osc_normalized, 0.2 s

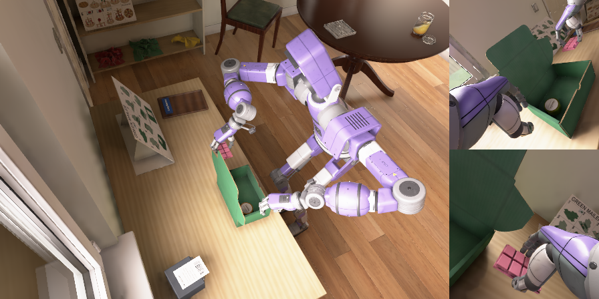R 463 -124 125, 0 0 -100, 100 -7 0, 49, tips 15 13 124, 24 78 125, 7 78 125, -10 43 56. L 429 245 153, 17 -11 -98, -81 54 -21, 31, tips 15 -24 124, 21 -70 125, 4 -70 125, -13 -71 122. Base. Camera 892 714 1377, -28 -53 -80, -90 43 3

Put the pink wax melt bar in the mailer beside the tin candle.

[-0.002, 0.281, 0.011, 0.000, 0.000, 0.000, 0.27, 0.000, 0.000, 0.000, 0.000, 0.000, 0.000, 0.000, 0.000, 0.000, 0.000, 0.000, 0.000, 0.000, 0.000, 0.000, 0.000, 0.000, 0.000, 0.36, 0.000, 0.000, 0.000, 0.000, 0.000, 0.000, 0.000, 0.000, 0.000, 0.000, 0.000, 0.000, 0.000, 0.000, 0.000]
